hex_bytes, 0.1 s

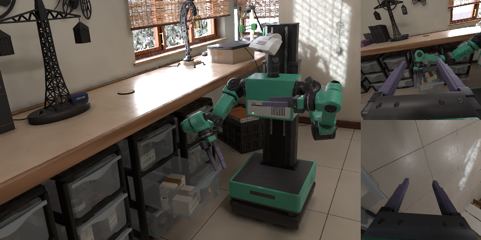R 122 673 1308, 33 86 -39, 42 -51 -75, 62. L 323 376 1263, -85 7 52, 52 6 85, 80. Camera 968, -2 32 95, 100 8 0

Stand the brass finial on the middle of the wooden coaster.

7A46E47FE85D82686D510800800800800800800000
